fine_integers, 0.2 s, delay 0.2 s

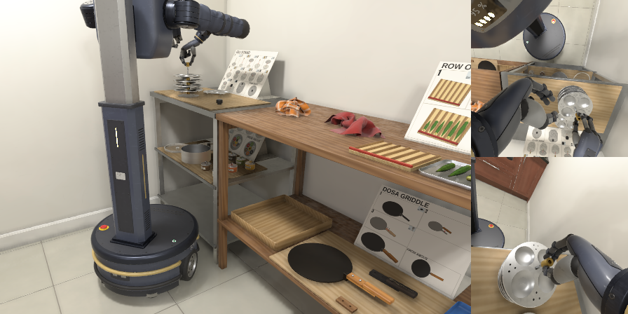R 496 -36 1044, -1 3 -100, -38 92 4, 10, tips 15 35 123, 24 61 125, 6 59 125, -10 43 56, -22 42 51. L 316 -49 1162, 82 7 -56, 56 5 83, 21, tips 15 -29 124, 24 -65 126, 6 -65 125, -10 -40 66, -21 -39 59. Base. Camera -1332 -841 1168, 91 26 -33, 28 -96 2
49602,-3649,104365,6129,-30739,-541,993,1491,3547,12314,2368,6133,12492,557,5947,12487,-1020,4259,5586,-2199,4219,5087,31647,-4874,116162,15713,17173,9066,2069,1523,-2918,12409,2376,-6497,12561,587,-6477,12518,-1002,-3994,6586,-2108,-3865,5931,0,0,0

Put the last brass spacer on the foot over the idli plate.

49665,-3638,101144,6140,-30723,-533,0,1491,5047,11814,2232,5280,12199,551,5071,12152,-1043,4239,5591,-2138,4175,5090,31668,-4864,116151,15712,17174,9066,2113,1525,-2906,12411,2367,-6554,12605,591,-6430,12549,-1008,-3989,6607,-2077,-3868,5934,4,0,3
